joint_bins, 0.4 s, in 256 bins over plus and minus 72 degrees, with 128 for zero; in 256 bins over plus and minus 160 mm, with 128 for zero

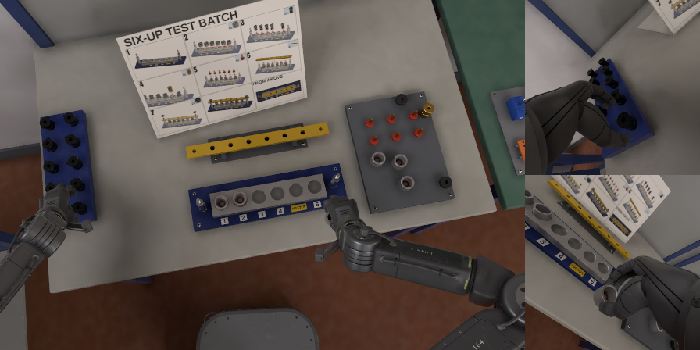R joints 96 66 -116 135 38 -61 79, 437 -205 81, 0 -1 -100, 99 12 0, 27, tips 12 18 104, 20 57 105, 5 58 105, -8 36 47, -18 35 43. L joints 103 80 -123 108 51 -46 61, 501 413 64, 0 1 -100, -97 -23 0, 51, tips 13 -7 104, 20 -71 105, 5 -72 105, -8 -33 56, -18 -33 50. Torso joints 751. Base. Camera 264 -34 1170, 25 -1 -97, -6 -100 0

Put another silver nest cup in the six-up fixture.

124 94 135 109 134 120 141 39 128 127 128 128 128 128 128 129 128 128 128 128 128 128 128 128 128 128 128 128 128 128 163 128 128 128 128 128 128 128 128 128 128 128 128 128 128 128 127 128 128 128
